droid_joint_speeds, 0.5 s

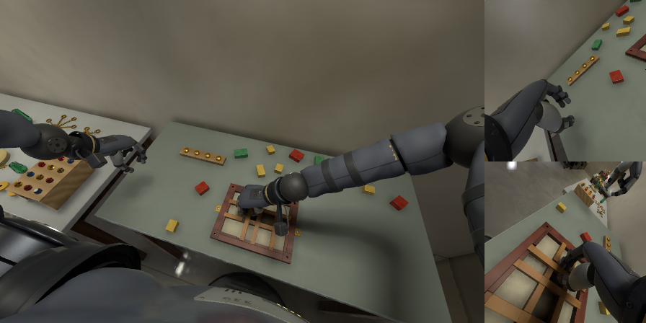R joints 95 9 -135 108 -130 11 -146, 360 65 33, 3 1 -100, -6 100 0, 9, tips 16 34 124, 24 59 125, 7 57 126, -10 40 61, -20 37 58. L joints -7 130 -45 128 117 9 -9, 359 437 164, 0 0 -100, -99 17 0, 25, tips 15 -27 125, 24 -67 125, 6 -67 125, -10 -40 66, -21 -39 60. Torso joints 780. Base. Camera 122 21 633, 58 17 -80, 28 -96 0

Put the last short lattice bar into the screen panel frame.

[0.15, -0.27, -0.14, -0.09, 0.24, -0.04, 0.04, 1.00, 0.000, 0.000, 0.000, 0.000, 0.000, 0.000, 0.000, 0.000, 0.000, 0.000, 0.000, 0.000, 0.000, 0.000, 0.000, -0.02, 0.01, 0.01, 0.00, 0.01, 0.01, 0.00, 0.74, 0.000, 0.000, 0.000, 0.000, 0.000, 0.000, 0.000, 0.000, 0.000, 0.000, 0.000, 0.000, 0.000, 0.000, 0.000, 0.000, 0.000, 0.000, 0.000]
